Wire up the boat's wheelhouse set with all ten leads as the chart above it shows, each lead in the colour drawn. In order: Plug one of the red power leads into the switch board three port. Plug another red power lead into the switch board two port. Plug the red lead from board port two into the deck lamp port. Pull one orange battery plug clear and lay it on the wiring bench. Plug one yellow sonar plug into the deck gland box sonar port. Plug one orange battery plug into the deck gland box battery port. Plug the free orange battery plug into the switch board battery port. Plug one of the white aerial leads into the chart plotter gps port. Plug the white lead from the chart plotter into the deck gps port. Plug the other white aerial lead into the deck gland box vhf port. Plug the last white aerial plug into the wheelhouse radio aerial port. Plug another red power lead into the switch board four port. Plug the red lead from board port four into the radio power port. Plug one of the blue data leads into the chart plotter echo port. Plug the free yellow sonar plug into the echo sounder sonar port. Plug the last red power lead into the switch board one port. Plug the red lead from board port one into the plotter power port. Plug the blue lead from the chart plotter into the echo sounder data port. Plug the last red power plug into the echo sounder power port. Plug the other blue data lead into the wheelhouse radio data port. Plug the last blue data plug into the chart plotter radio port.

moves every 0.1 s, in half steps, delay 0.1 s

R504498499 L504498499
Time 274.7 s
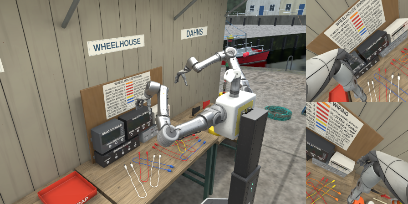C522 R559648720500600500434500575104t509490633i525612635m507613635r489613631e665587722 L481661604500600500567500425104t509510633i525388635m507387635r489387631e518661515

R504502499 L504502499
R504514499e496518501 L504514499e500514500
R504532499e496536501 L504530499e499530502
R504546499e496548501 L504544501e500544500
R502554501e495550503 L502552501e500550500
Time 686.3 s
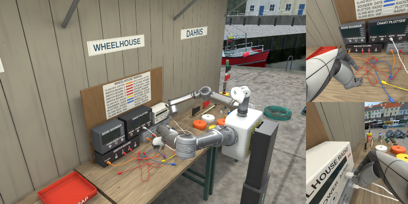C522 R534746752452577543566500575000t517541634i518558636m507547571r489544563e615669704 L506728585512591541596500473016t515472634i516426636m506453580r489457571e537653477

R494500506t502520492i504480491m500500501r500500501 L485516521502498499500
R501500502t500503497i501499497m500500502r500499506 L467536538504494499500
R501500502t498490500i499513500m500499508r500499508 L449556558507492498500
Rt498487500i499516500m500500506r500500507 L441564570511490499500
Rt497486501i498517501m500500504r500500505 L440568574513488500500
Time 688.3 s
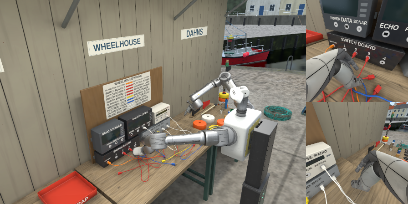C522 R580731732446583512521500598016t515528634i516573635m507547580r489544571e672638718 L461776636501577564600500498016t515472634i516426636m506453580r489457571e505684538

R612492469497452489500
R612490469499454489500e670522483
R614492468499454489500e681546470
R612492469502454488500e677558454
R596492473503458490500
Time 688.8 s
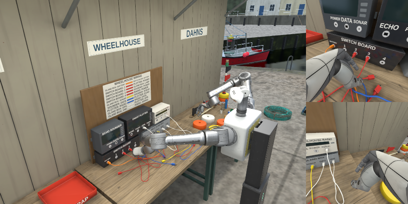C522 R609730723455589491479500598016t515528634i516573635m507547580r489544571e718646711 L461776636501577564600500498016t515472634i516426636m506453580r489457571e505684538

R573492479502466494500
R541494488499480496500
R516496496
hold
hold
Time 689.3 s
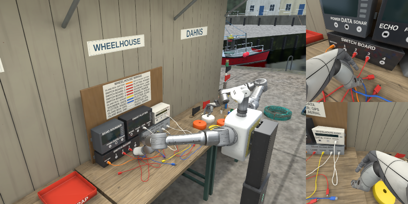C522 R623728719461591483460500592016t515528634i516573635m507547580r489544571e735653703 L461776636501577564600500499016t515472634i516426636m506453580r489457571e505685538

hold
R503498497
hold
L501498498
hold
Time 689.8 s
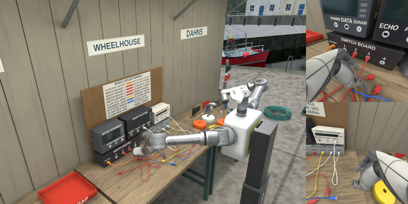C522 R623729719461591483460500592016t515528634i516573635m507547580r489544571e735653703 L461776636501577564600500498016t515472634i516426636m506453580r489457571e505684538

hold
L501498498
hold
L501502504
L501510523500504500500
L500518542500510500500
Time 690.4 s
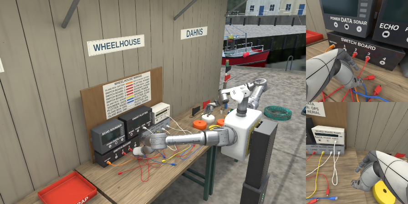C522 R623729719461591483460500592016t515528634i516573635m507547580r489544571e735653703 L461777637501577564600500498016t515472634i516426636m506453580r489457571e504685540

L499526556502514501500
L499530556502512501500
L500532540500508500500
L502528521t500497500i500504500
L502524507t501495500i500506500e504520526
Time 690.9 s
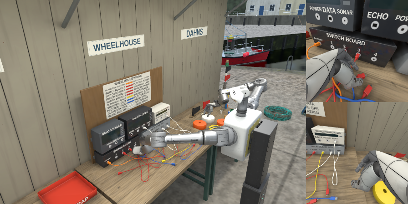C522 R622729719461591483460500592016t515528634i516573635m507547580r489544571e735653703 L461784650507577564599500489016t515472634i516426636m506453580r489457571e505692553

L502516501
L502508501t501496500i501506500
Lt501496500i501506500
hold
L501500496i500504499
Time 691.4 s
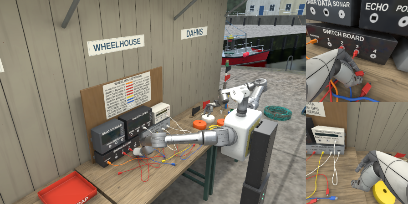C522 R623729719461591483460500592016t515528634i516573635m507547580r489544571e735653703 L461787651507577564599500489005t516465634i517435636m506453580r489457571e506693554

Lt501486496i502515495m500500498r500499498
L501496496t502483494i503518493m501500496r500500497
L501490498t501486495i502514495r500500497
L501480496t502483494i503517493m500500497r500500497
L502468494t502482494i503518493m500500497r500500497
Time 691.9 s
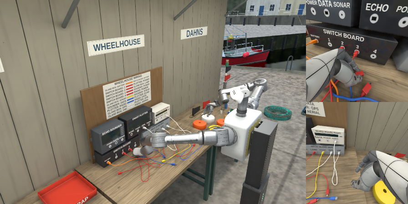C522 R622729719461591483460500592016t515528634i516573635m507547580r489544571e735653703 L461786651507577564599500489002t516464634i518438635m507453576r489457568e505692554

L500458492t502482494m500500497r500500497
L500456487t502482494m500500497r500500497
L500464487t502482494m500500497r500499497
L500480492t502482494m500500497r500499497
Lt502482494m500500497r500499497
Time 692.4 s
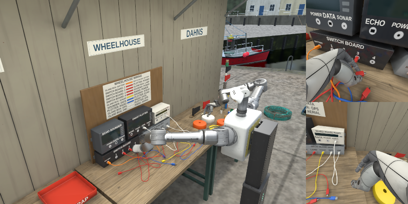C522 R623729719461591483460500592016t515528634i516573635m507547580r489544571e735653703 L461777649507577564599500489002t516463634i520438635m507453572r489456563e505685550

Lt502482494m500500497r500499498
Lt502482494m500499498
L502498499t502482494m500499498r500498499
Lt502482494
Lt502482494
L501500498t502482494
Lt502482494
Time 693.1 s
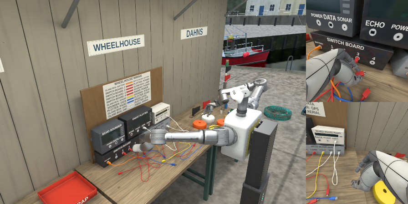C522 R623729719461591483460500592016t515528634i516573635m507547580r489544571e735653703 L461777649507577564599500489002t516463634i520438635m507452568r489453560e505685550

Lt502482494
Lt502482494
L502496499t502482494
L505492504500486500500t502482494
L510486509500470500500t502482494
L518480518500456500500t502480493i501520492e503510530
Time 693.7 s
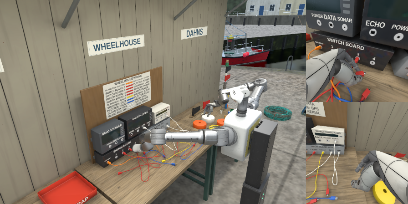C522 R622729719461591483460500592016t515528634i516573635m507547580r489544571e735653703 L461776650503577564600500496002t516463634i520438635m507452567r489453560e505686551

L518476522500446500500t502476491i502524489e506506550
L520480525500440500500t503472488i503528486
L520490525499438502500t504468486i506531484
L519502527499438502500t504464483i507535481
L517514528500440500500t504462481i507538478
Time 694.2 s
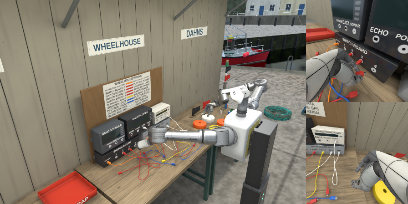C522 R623729719461591483460500592016t515528634i516573635m507547580r489544571e735654703 L464773656472576558590500544002t516463634i518438635m507452567r489453560e508690568

L510520528500444500500t504462481
L504522528500452500500t504462481
L492522525500470500500t504462481
L483522522t504462481
L484512510t504462481
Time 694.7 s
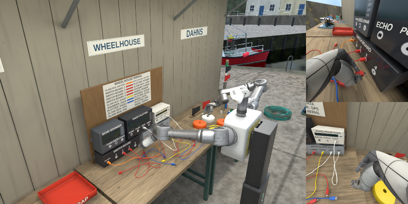C522 R623729719461591483460500592016t515528634i516573635m507547580r489544571e735654703 L464778662453577543567499574001t516462634i518438635m507452567r489453560e516698585

L496504501t504462481i508538477
L501498498500500500500t503464482i507536479
Lt501472488i505530485m500499499r500500499
Lt500479492i504522490r500499498
Lt499483494i503519492r500500499
